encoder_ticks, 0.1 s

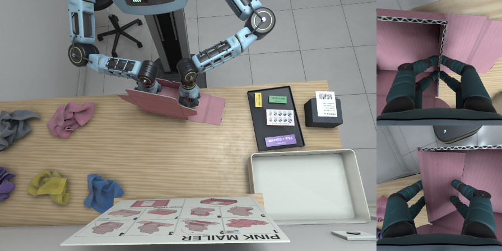R joints 52 18 -71 98 54 -114 -3, 392 -71 859, -7 -26 -96, 26 93 -27, 46, tips 18 -32 131, 19 31 132, -19 30 131, -19 -32 131. L joints 65 43 -86 111 58 -77 -33, 452 124 851, 21 -4 -98, 22 98 0, 0, tips 18 5 129, 19 -7 126, -19 -7 131, -19 5 129. Torso joints 712. Base. Camera 830 186 1793, -27 -7 -96, 3 100 -9
2640,2247,1235,3159,2658,746,2013,46,18,-32,131,19,31,132,-19,30,131,-19,-32,131,2785,2539,1070,3307,2705,1168,1671,0,18,5,129,19,-7,126,-19,-7,131,-19,5,129,712,0,0,2048

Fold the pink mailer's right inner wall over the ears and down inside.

2639,2282,1227,3189,2669,792,2017,40,18,-31,131,19,25,131,-19,25,131,-19,-32,132,2779,2538,1065,3299,2703,1174,1668,0,19,-22,110,20,25,102,-18,35,92,-18,-34,95,710,0,0,2048
